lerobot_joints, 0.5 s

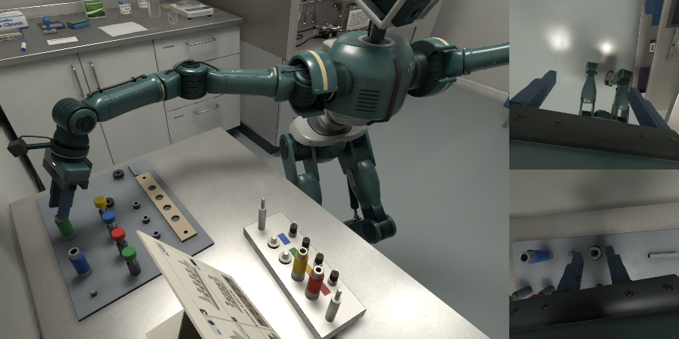R joints 68 106 -69 49 90 -67 10, 189 -875 101, 20 -41 -89, -90 -43 0, 35. L joints 120 41 -78 100 -60 115 -112, 377 177 289, 0 0 -100, 0 -100 0, 110. Torso joints 260. Base. Camera 775 -654 606, -72 28 -63, 35 94 3
{"right_j1.pos": 68.3, "right_j2.pos": 105.5, "right_j3.pos": -69.1, "right_j4.pos": 49.4, "right_j5.pos": 89.6, "right_j6.pos": -66.9, "right_j7.pos": 10.0, "right_grip.pos": 32, "left_j1.pos": 119.9, "left_j2.pos": 41.4, "left_j3.pos": -78.3, "left_j4.pos": 100.2, "left_j5.pos": -59.8, "left_j6.pos": 115.0, "left_j7.pos": -111.9, "left_grip.pos": 100, "t1.pos": 260.4, "forward.pos": 0.0, "left.pos": 0.0, "turn_left.pos": 0.0}

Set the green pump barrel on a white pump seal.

{"right_j1.pos": 69.7, "right_j2.pos": 104.7, "right_j3.pos": -80.1, "right_j4.pos": 49.3, "right_j5.pos": 95.4, "right_j6.pos": -59.2, "right_j7.pos": 10.3, "right_grip.pos": 32, "left_j1.pos": 119.9, "left_j2.pos": 41.4, "left_j3.pos": -78.3, "left_j4.pos": 100.2, "left_j5.pos": -59.8, "left_j6.pos": 115.0, "left_j7.pos": -111.9, "left_grip.pos": 100, "t1.pos": 260.4, "forward.pos": 0.0, "left.pos": 0.0, "turn_left.pos": 0.0}
